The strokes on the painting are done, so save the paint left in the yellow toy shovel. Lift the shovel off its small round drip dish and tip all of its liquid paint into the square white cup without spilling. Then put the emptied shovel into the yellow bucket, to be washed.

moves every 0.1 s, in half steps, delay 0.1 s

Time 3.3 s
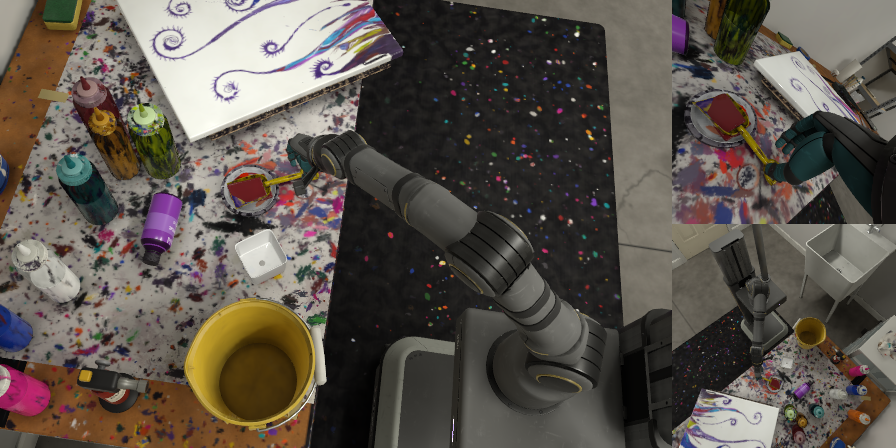C567 R498761389496600497453501588024t513521605i518558606m503558605e557679313

R488526505501508501500
hold
R499504499
hold
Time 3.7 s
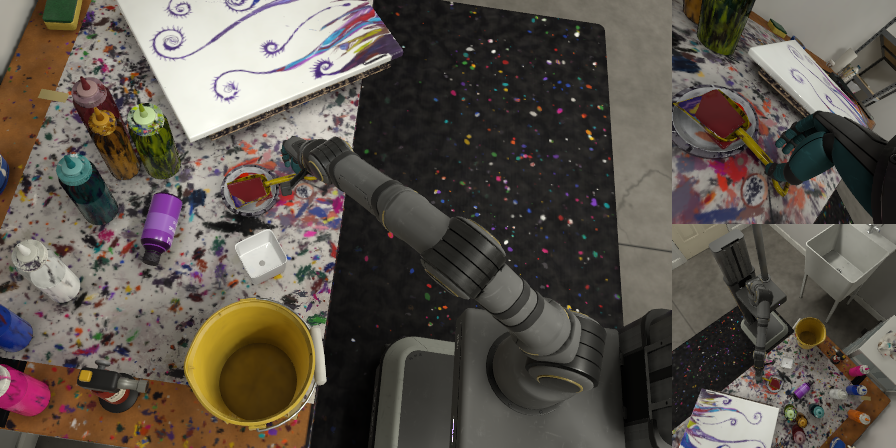C567 R495766391494600497459500591024t513521605i518558606m503558605e552684313

hold
hold
hold
R500504500
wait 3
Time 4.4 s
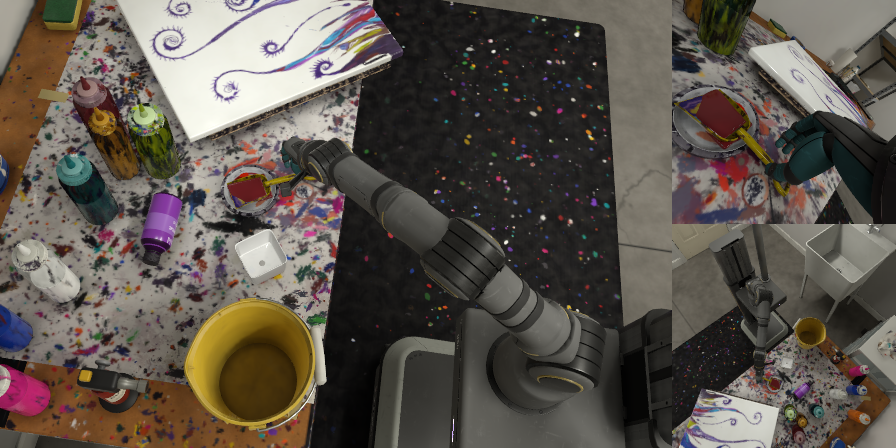C567 R495767391494600498459500591024t513521605i518558606m503558605e552684313

R499504501
R500510503499502501500
R499516504
R500524506
R499528504
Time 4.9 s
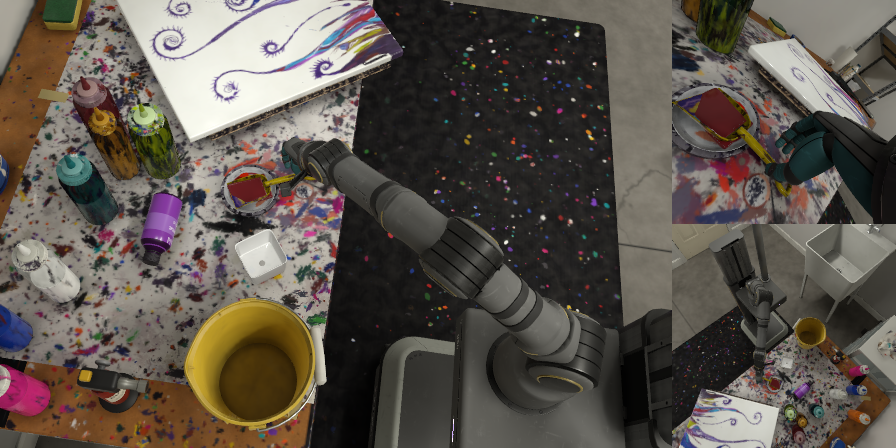C567 R495768391494600497460500592024t513521604i518558606m503558605e551685314

R500530503
R500528500
R500520500
R500514500
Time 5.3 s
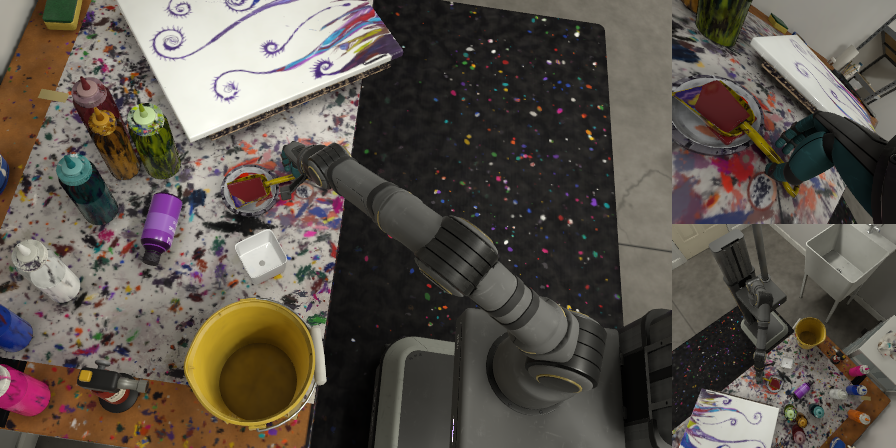C567 R495772392494600497460500592024t513521605i518558606m503558605e550687315

hold
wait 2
Rt500503500i500496500m500498500
Rt500505500i500494500m500495500
Rt500505500i500493499
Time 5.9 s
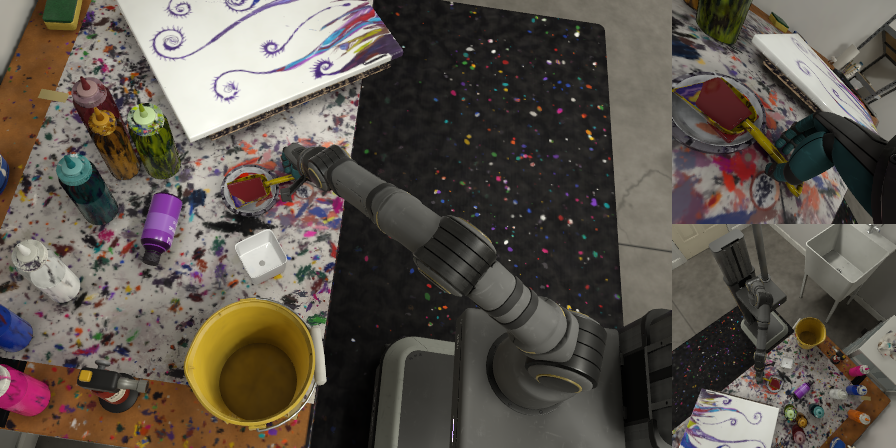C567 R495774392494600497460500592021t513522605i518556606m503557605e550688315

Rt500505500i500493499m500495500
Rt500504500i500494500m500495500
Rt500504500m500495500
Rt500499500i500501500m500495500
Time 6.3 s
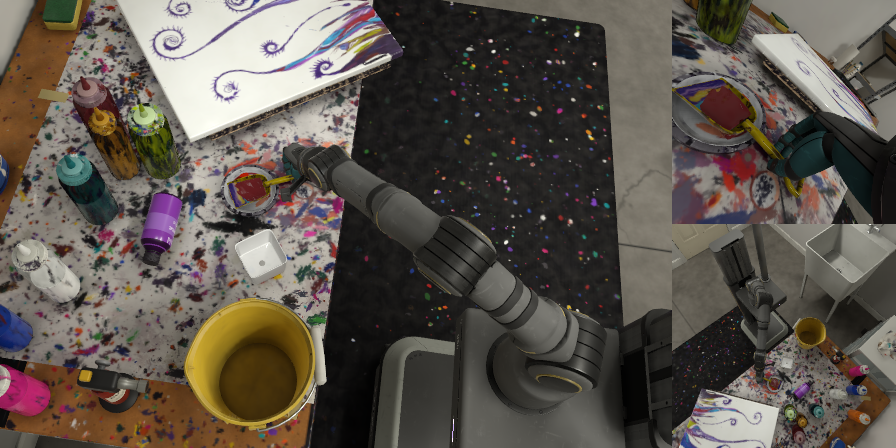C567 R495774392494600497460500592010t513527605i518549605m503551605e550688315

Rm500495500
Rt500502499i500499499m500499500
Rt500509498i500494499m500500499
Rt501514496i499491497m500499498
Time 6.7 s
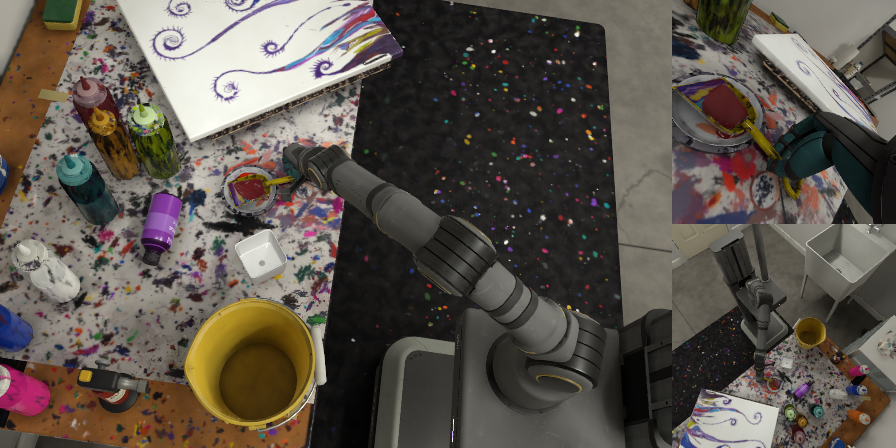C567 R495774392494600497460500592010t513526605i518549605m503547606e550688315

Rt501516495i499489497m500496498
Ri499490496
R500492500497500503500
R501480501496502507500
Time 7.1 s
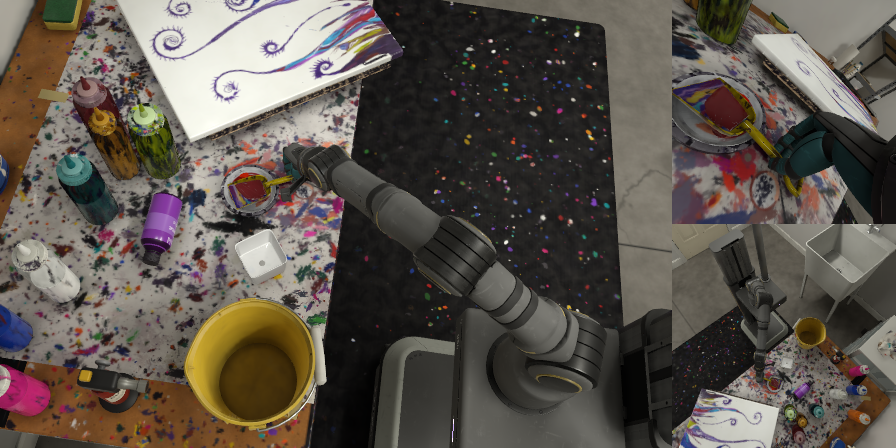C567 R495773392494600497460500592006t512529604i517547606m503547605e550687315

R501462501
R501452501
R500450500499500501500
R500456500
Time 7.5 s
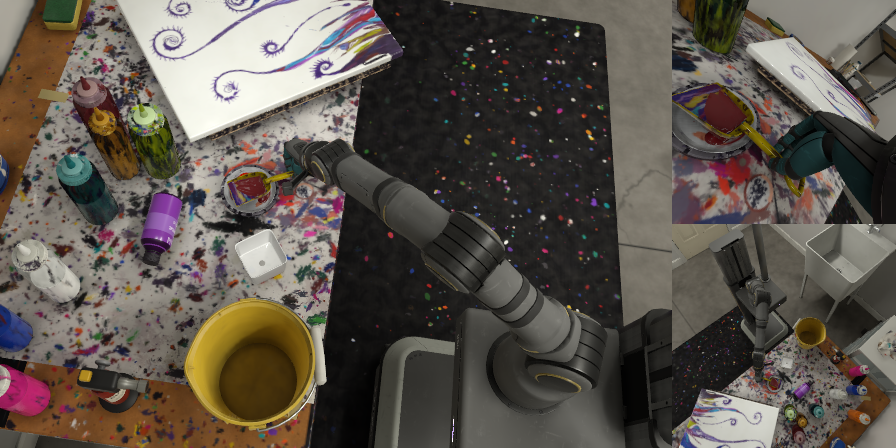C567 R495768392490599496461500592006t512528604i517547605m503547605e552685315

R500470500
hold
hold
hold
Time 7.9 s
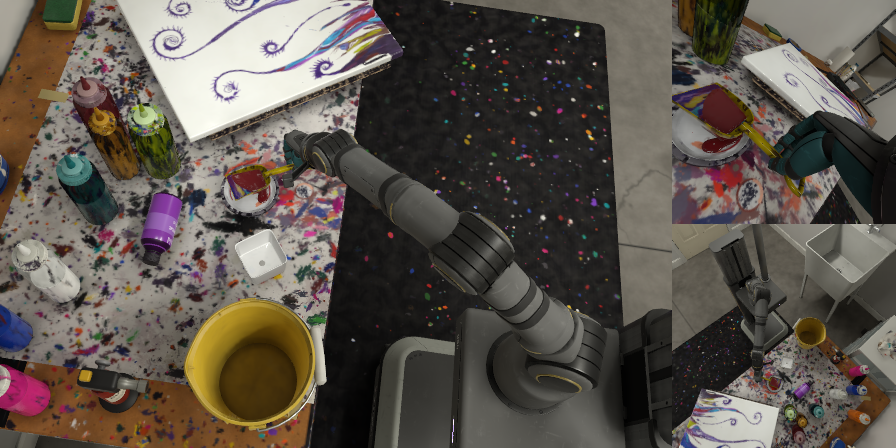C567 R495762392490599495461501592006t512528604i517547605m503547605e554682314

hold
hold
hold
hold
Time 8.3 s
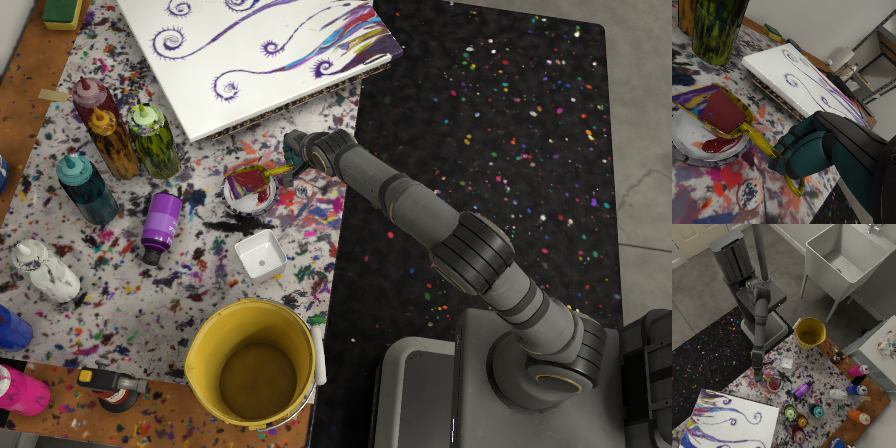C567 R495762392490599495461501592006t512528604i517547605m503547605e554682314

R502498491504500501500
R504492480507498501500
R506480457506496500500
R509470439501494499500
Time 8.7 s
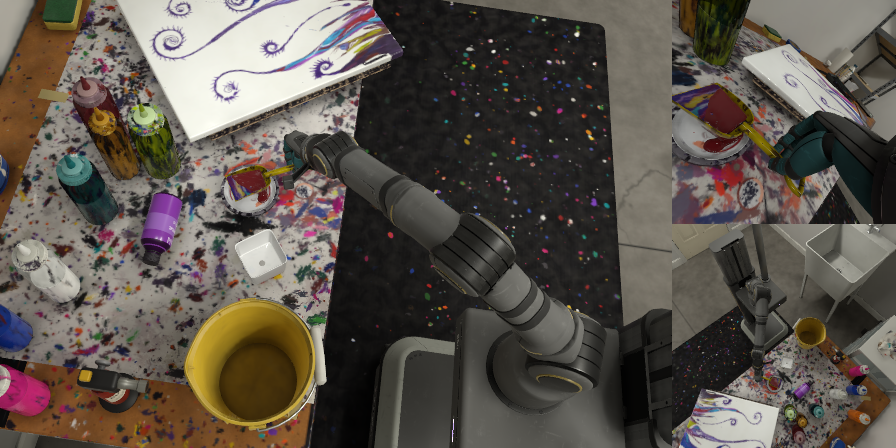C567 R495762391490599497460499592006t512528604i517547605m503547605e554681313

R512462417496492499500
R515460401491490498500
R516472394491490498500
R516488397493490499500
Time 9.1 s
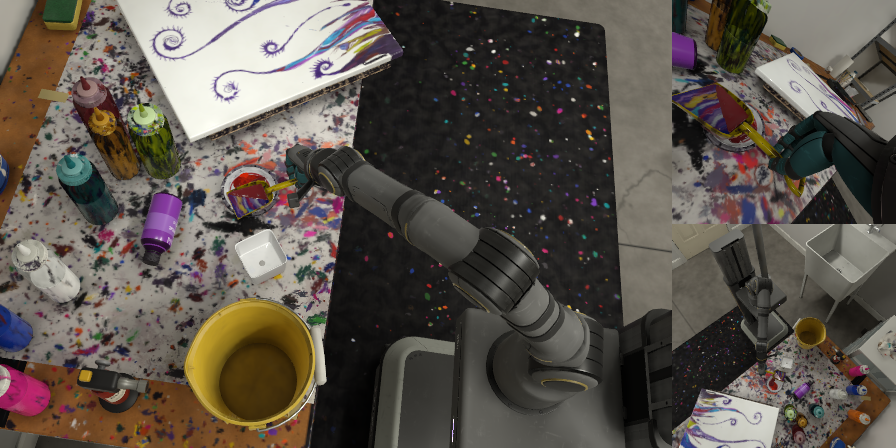C567 R497756379490599496457499590006t512528604i517547605m503547605e559674304

R514512408493492499500
R512526420494492498500
R509532439499494499500
R506526457506496500500
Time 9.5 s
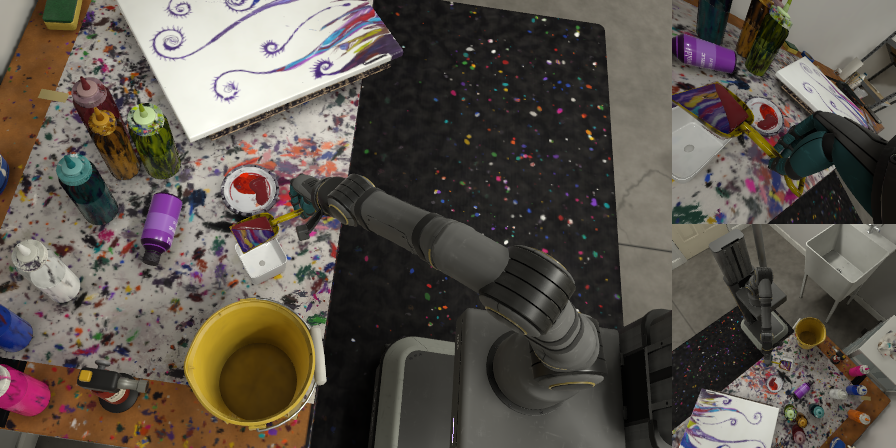C567 R500755362491599492452503588006t512528604i517547605m503547605e565668297

R504516477
hold
hold
hold
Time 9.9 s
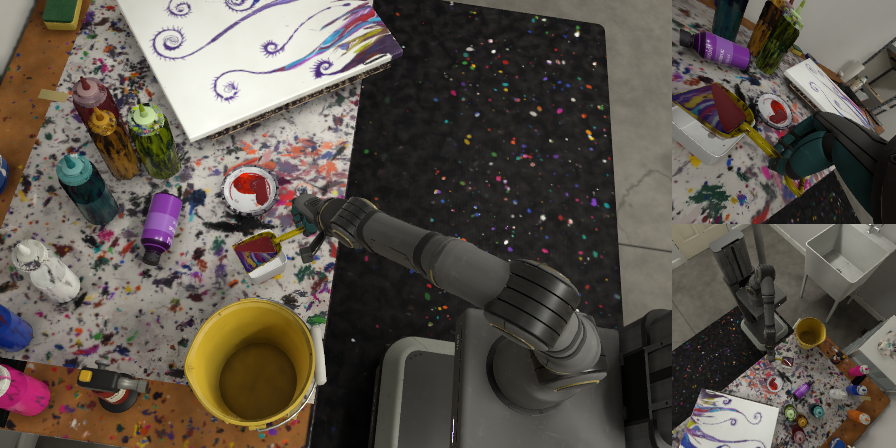C567 R500758357491599494450501587006t512528604i517547605m503547605e566668293

hold
hold
hold
hold
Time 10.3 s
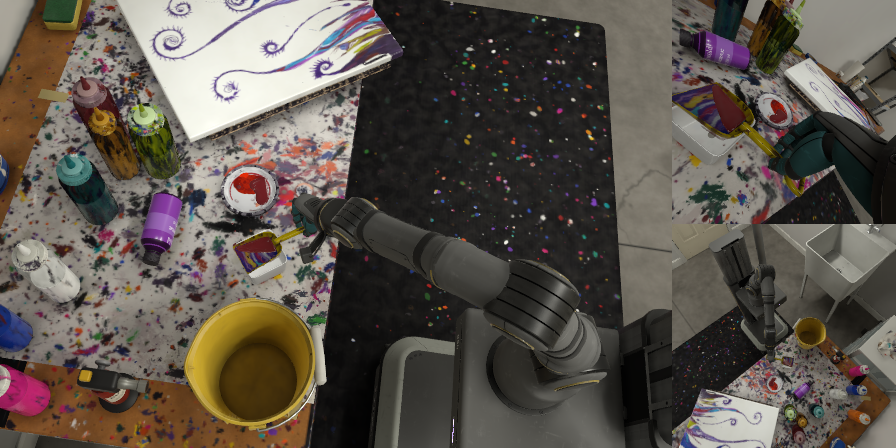C567 R500758357491599494450501587006t512528604i517547605m503547605e566668293

R507498507501500499500t503514495i500490496
R516494509502502494500
R522486511506502490500
R520478510510502482500
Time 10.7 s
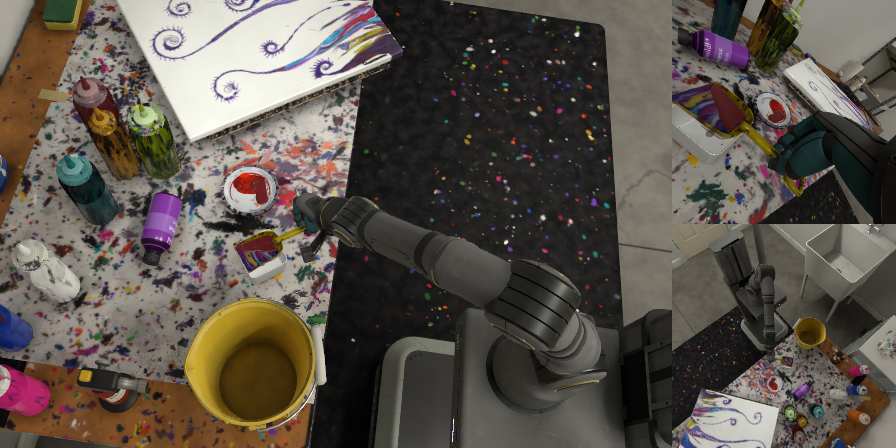C567 R501758357492600495451501587006t513529604i518547605m503547605e566668293

R513468506515502474500
R503458503519502466500
R496454496520502462500
R488452492522504460500e467532444
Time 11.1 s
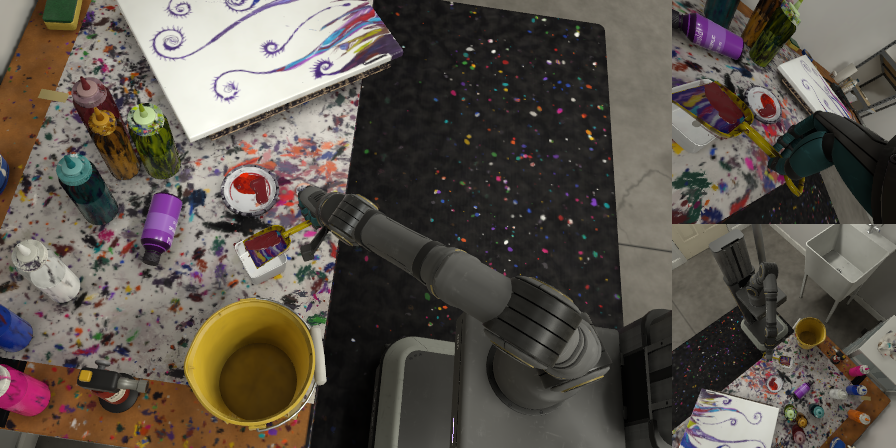C567 R505753359505600502452501588006t513529604i519547605m503547605e565669286

R487454491523504459500e463538448
R484456488524504460500
R482458487524502460500
R479460487523502462500
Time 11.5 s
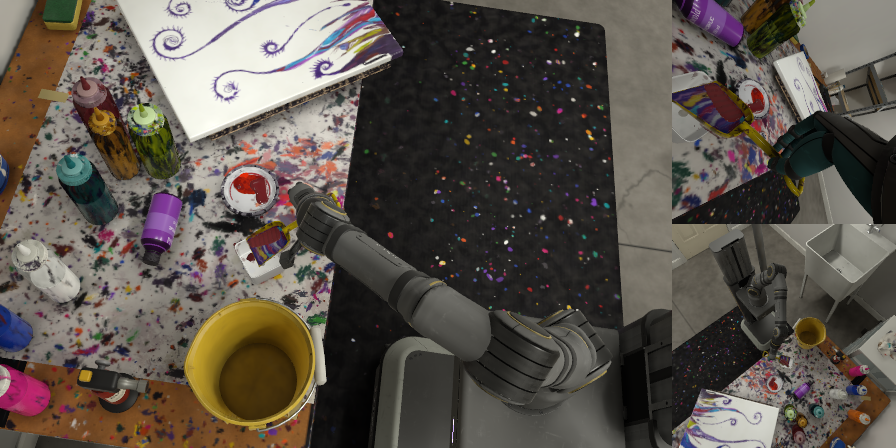C567 R504745358528595514454501589006t513529604i519547605m503547605e559674278

R477462487522502460500
R474464487522502460500
R472468486522502460500
R471472485520500462500
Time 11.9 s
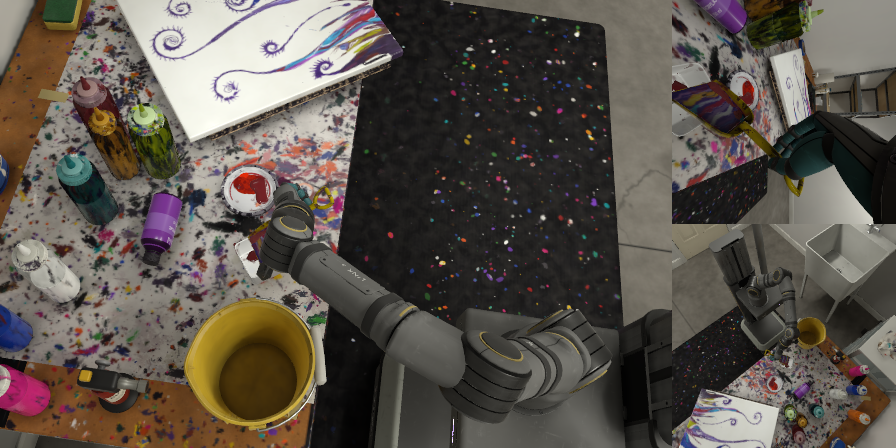C567 R500736355551582527455499589006t513529604i519547605m503547605e551683274

R468476482520500462500
R465478482518500465500
R471484485515500471500
R480490490511502478500
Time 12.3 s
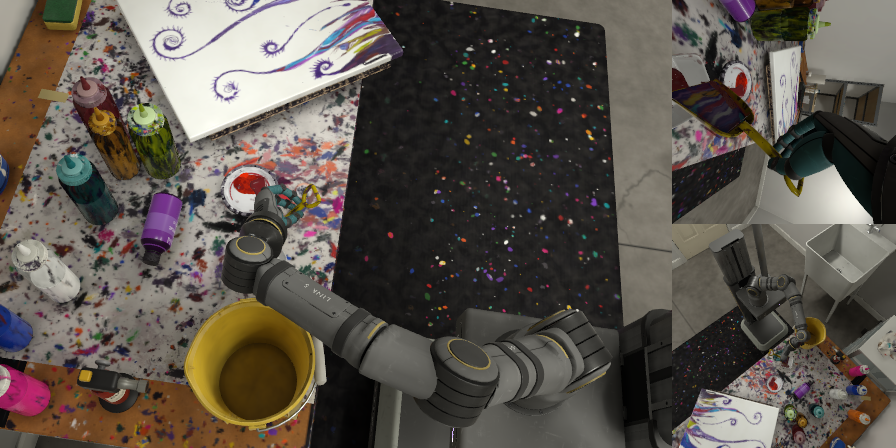C567 R496732353565568534455499589006t513529604i519547605m503547605e546690275

R490496496
R496500499502500494500
hold
hold
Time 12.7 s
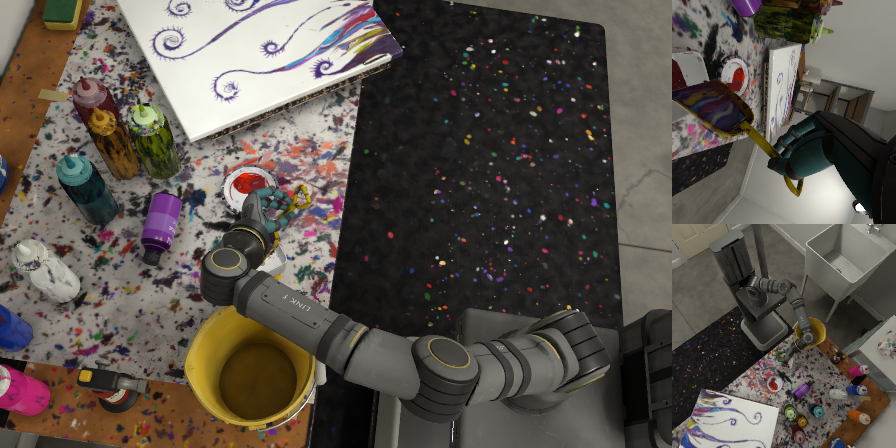C567 R493730352572559537455499589006t513529604i519547605m503547605e543695276

hold
Rt502513496i498489496
hold
hold
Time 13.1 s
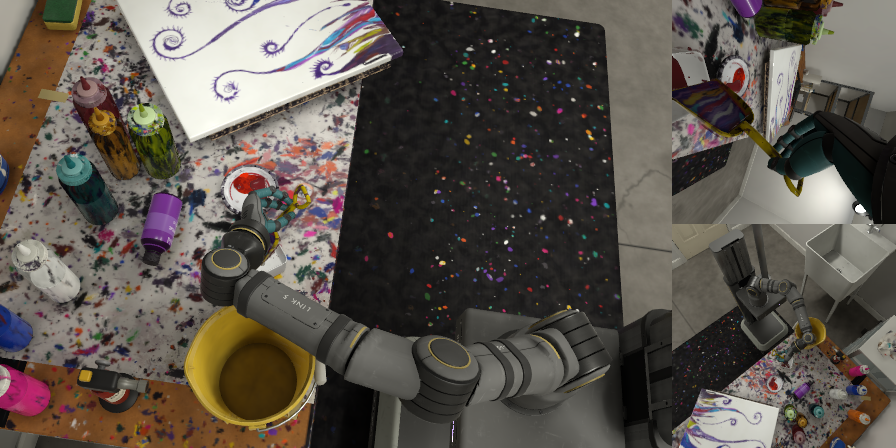C567 R493730352572559537455499589006t513529604i518547605m503547605e543695276

hold
hold
hold
hold
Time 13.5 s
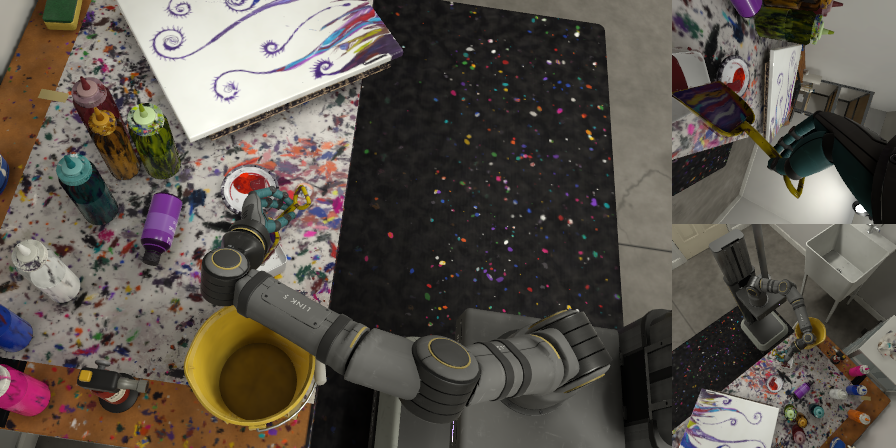C567 R493730352572559537455499589006t513528605i517547606m503547605e543695276

hold
hold
hold
hold
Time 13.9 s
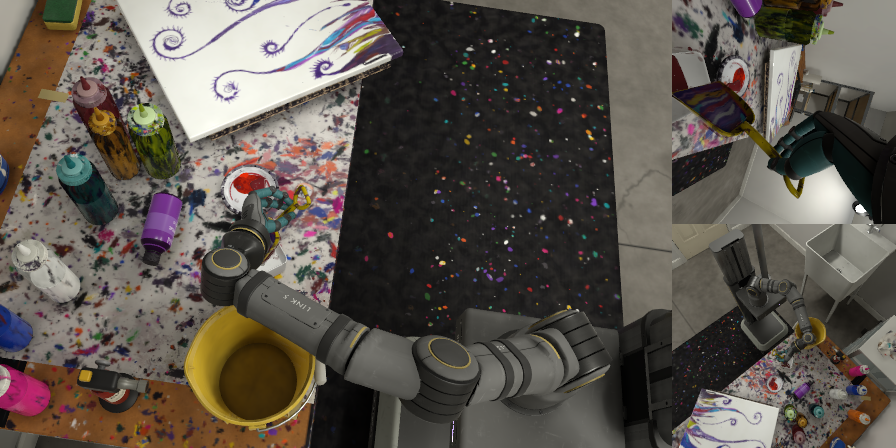C567 R493730352572559537455499589006t513528605i517547606m503547605e543695276

hold
hold
hold
hold
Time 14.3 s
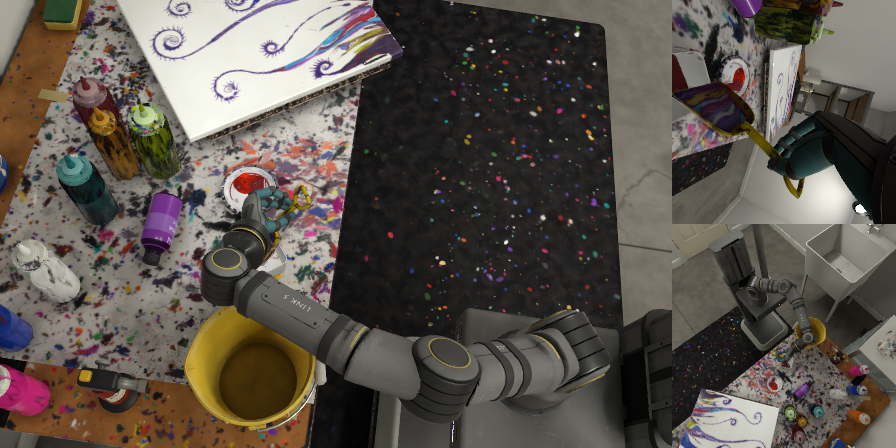C567 R493730352572559537455499589006t513528605i517547606m503547605e543695276

hold
R506502511498498506500
R513504522495494512500
R521506537490488520500t501514495i500489495
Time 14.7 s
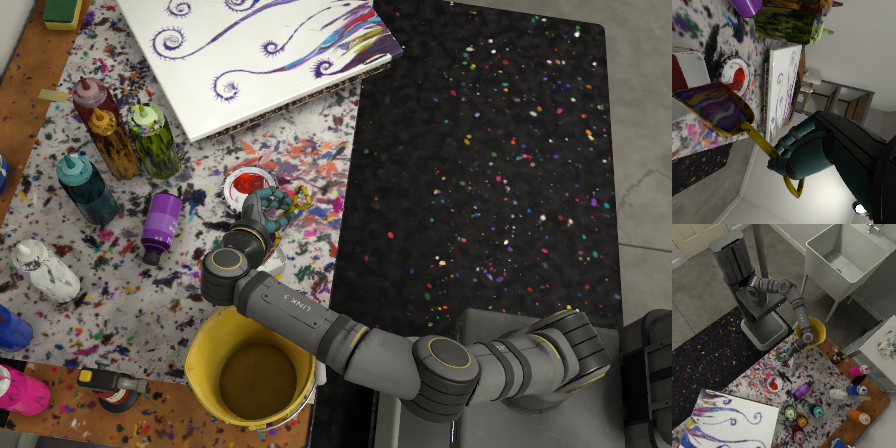C567 R493730352571559537454499589006t513528605i517547606m503547605e543694276

R527512548485482526500
R532514555481478531500
R536518559479478532500
R536522559479478532500
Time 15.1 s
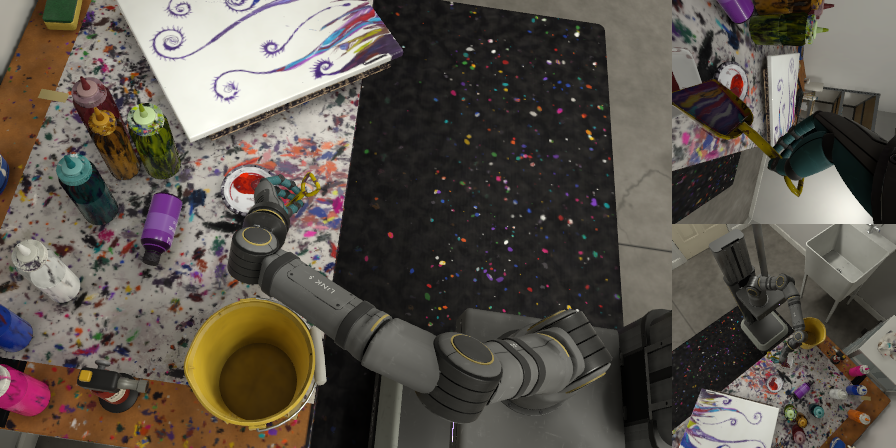C567 R497731359559571538447499585006t512528605i518546605m503547605e548686276

R535526560478478531500
R532530560476476530500
R532532560476476530500
R531538559475476528500
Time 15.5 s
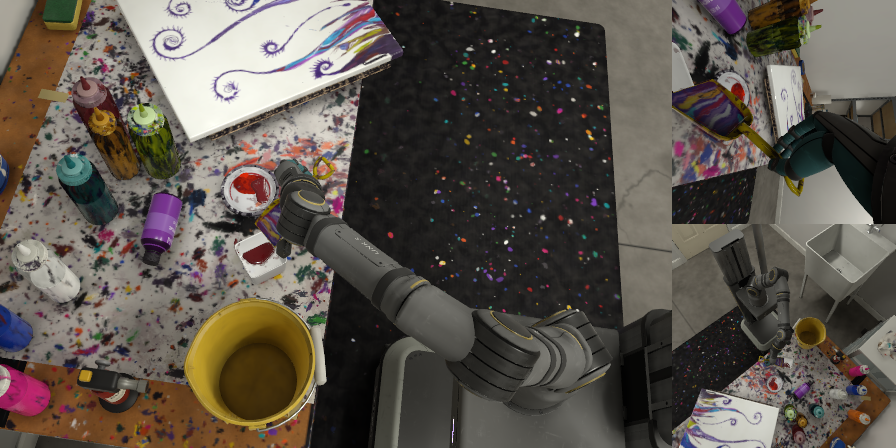C567 R502736369541585534437499578006t512528604i518546605m503547605e556676281

R529542558474478530500
R526548558472478529500
R525552557472478529500
R520560555472476526500
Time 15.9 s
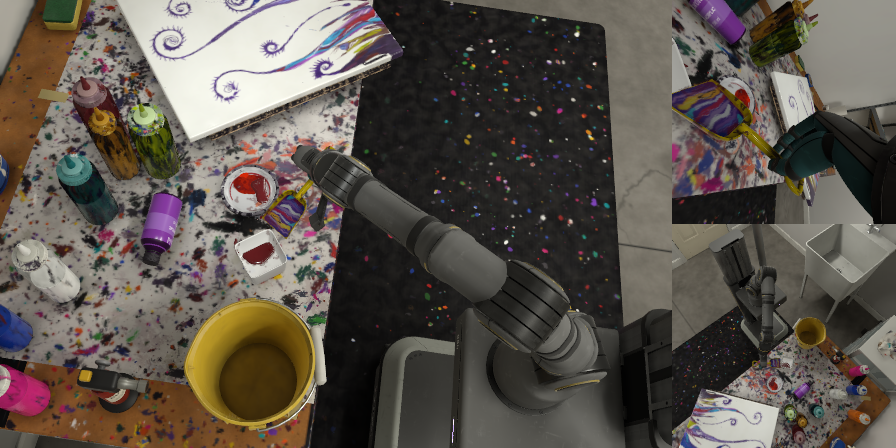C567 R506743378522594525428499569006t512528604i518546605m503547605e564669295

R515568553472476526500
R509580550470476525500
R503590545470476525500
R498600538468478525500t503514496
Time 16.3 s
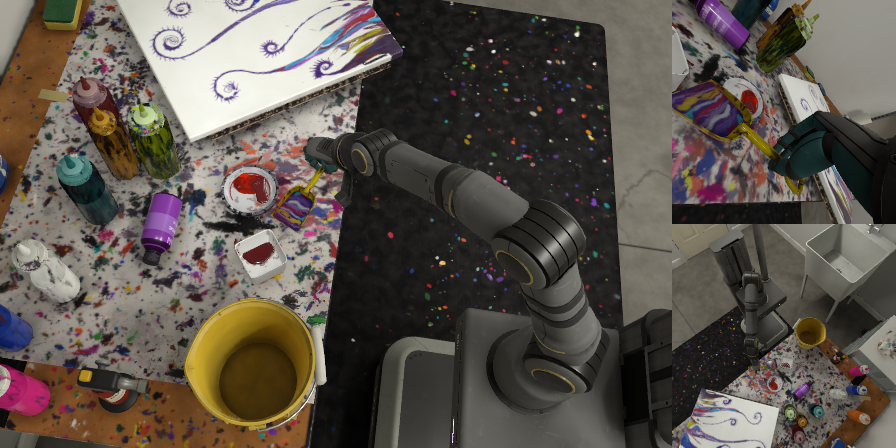C567 R509754386506599512419498559006t512528604i518546605m503547605e572669315

R495602530470478525500
R496588520474482520500
R496566510481486515500
R497538503
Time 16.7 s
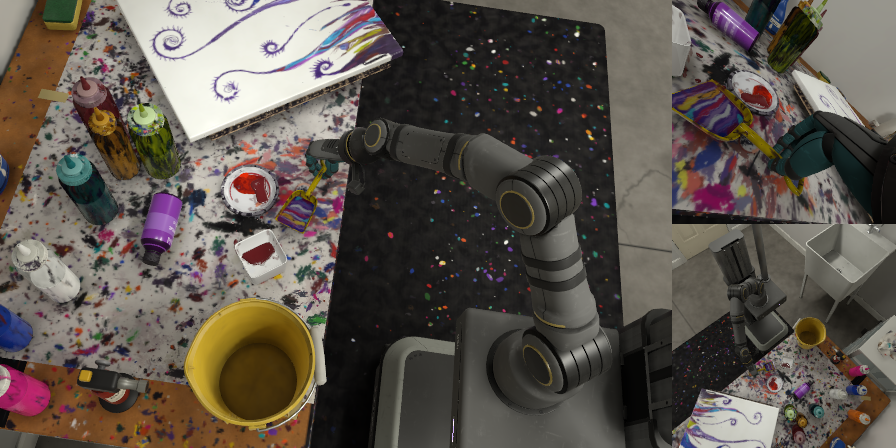C567 R508769391493600495413496549006t512527605i518546605m503547605e579680335

hold
R499508499497500503500
hold
hold
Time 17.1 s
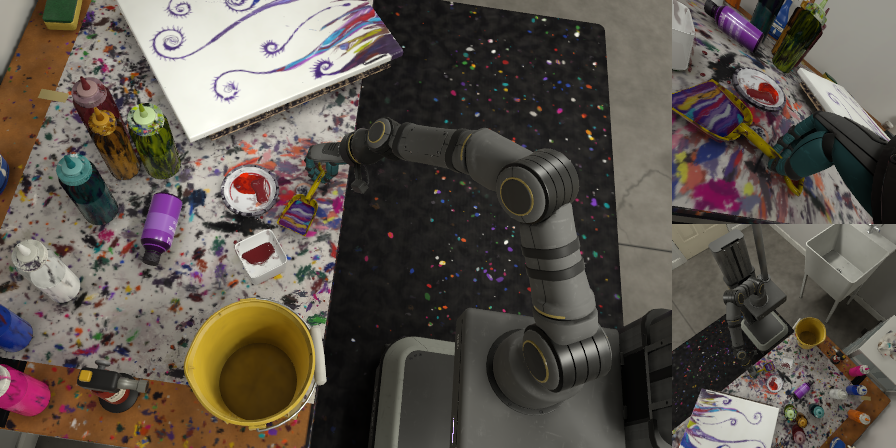C567 R508774392490599490412495546006t512527605i518546605m503547605e580684340

hold
hold
hold
R499504499
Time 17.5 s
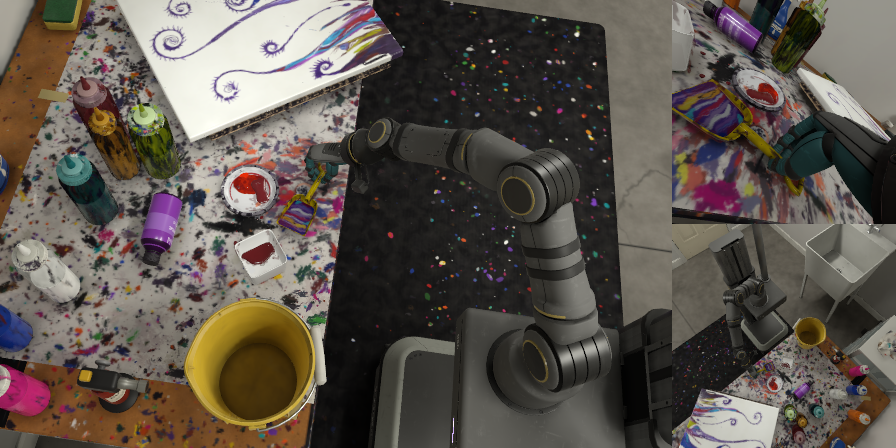C567 R508774392489599490412495547006t512527605i518546605m503547605e581684340

hold
hold
R499502499t502508498i499495498m500499499
Rt500499500i500499500m500499500
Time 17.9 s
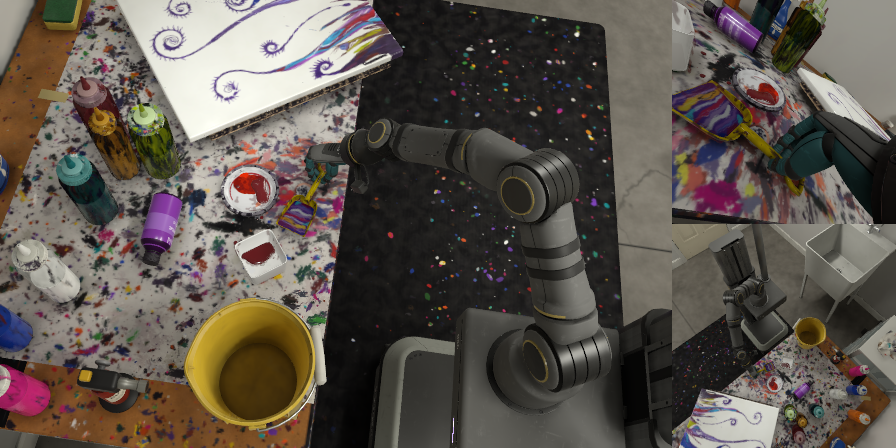C567 R508774392489599490412495547006t512527605i518546605m503547605e581684341

Ri500501500m500501500
Rt500499500i500501500m500502500
Rt500499500i500502500m500503500
Rt500498500i500503500m500503500
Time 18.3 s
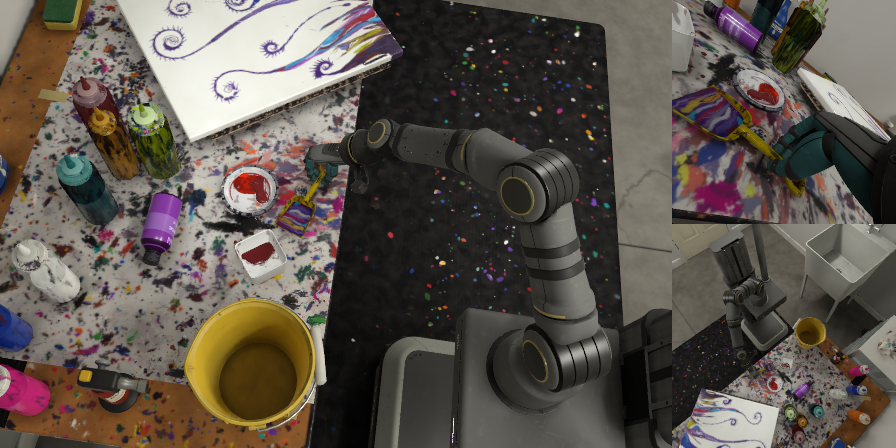C567 R508774392489599490412495547010t512525605i518547605m503548605e581684340

Rt500494499i500508499m500507500
Rt500497499i500508500
Rm500505500
Rt501500500
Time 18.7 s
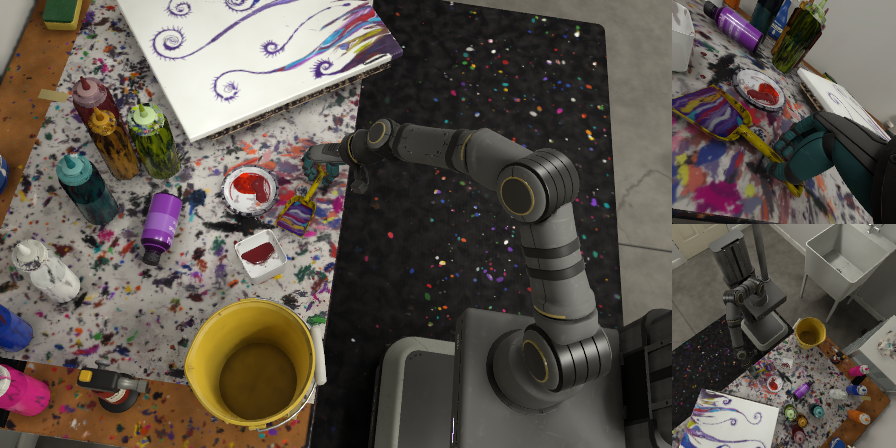C567 R508774392489599490412495547020t512522604i518554605m503554605e581684340

R500496500
R500482500
R500460500
R500436500
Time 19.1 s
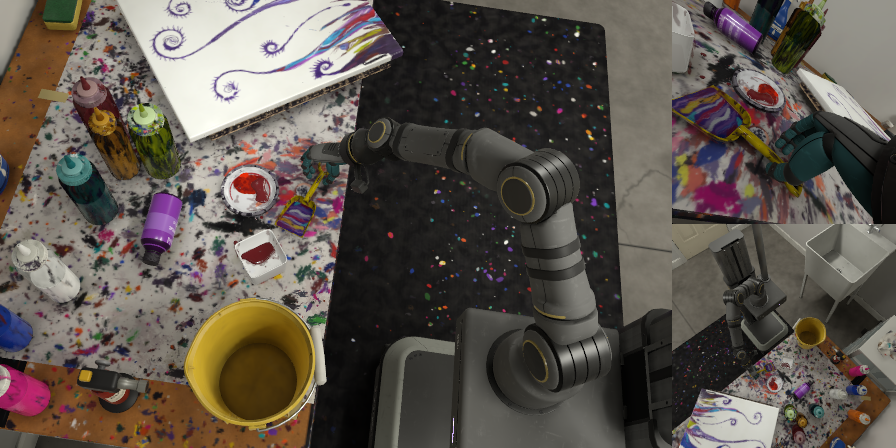C567 R508773392489599490412495547022t513521604i518557605m503557605e581684340

R499438499
R499458499
hold
hold
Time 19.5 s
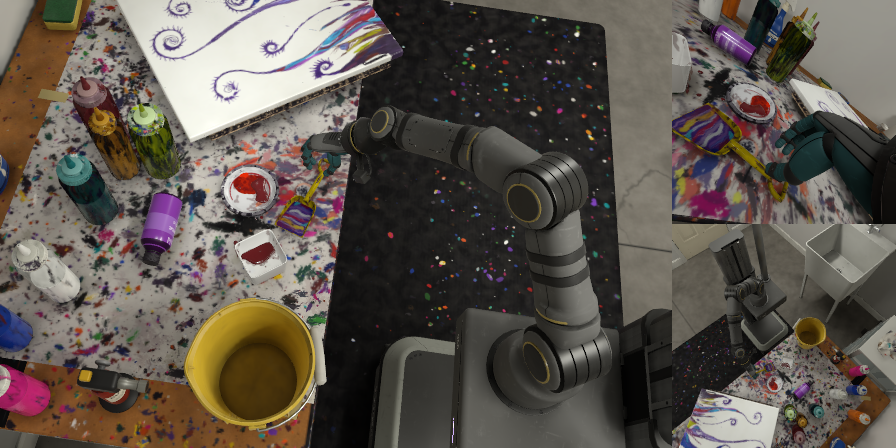C567 R508764391489599490412495547022t513522604i518557605m503557605e581679336

hold
hold
R500502500t500497501i500505501m500497498
Rt499487502i498515502m501486489
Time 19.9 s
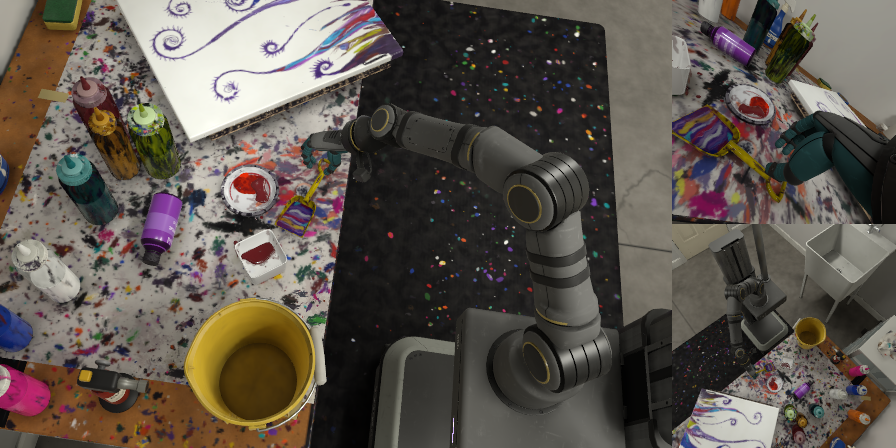C567 R508763392489599490412495547022t513522604i518557605m503557605e581679335

Rt499476501i496525500m501481474
Rt500473498i495526497m502485464
Rt501480497m501495474
Rm501499487
